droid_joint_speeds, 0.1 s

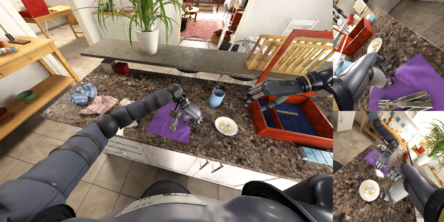R joints 77 98 -75 103 137 -72 -70, 393 -408 193, 7 19 -98, 35 91 20, 55, tips 15 11 124, 21 82 125, 4 82 125, -13 82 122, -28 84 109. L joints 60 -1 -72 74 81 -71 -46, 440 -173 17, 1 0 -100, 36 93 0, 30, tips 15 -24 124, 21 -69 125, 4 -70 125, -13 -70 122, -27 -71 109. Torso joints 750. Base. Head -6 52. Camera 125 -8 545, 62 -6 -78, -10 -100 0

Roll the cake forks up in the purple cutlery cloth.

[0.00, 0.00, 0.00, 0.00, 0.00, 0.00, 0.00, 0.42, 0.000, 0.000, 0.000, 0.000, 0.000, 0.000, 0.000, 0.000, 0.000, 0.000, 0.000, 0.000, 0.000, 0.000, 0.000, 0.11, -0.02, 0.07, -0.01, 0.06, -0.10, 0.03, 0.69, 0.000, 0.000, 0.000, 0.000, 0.000, 0.000, 0.000, 0.000, 0.000, 0.000, 0.000, 0.000, 0.000, 0.000, 0.000, 0.000, 0.000, 0.000, 0.00, 0.00, 0.00]
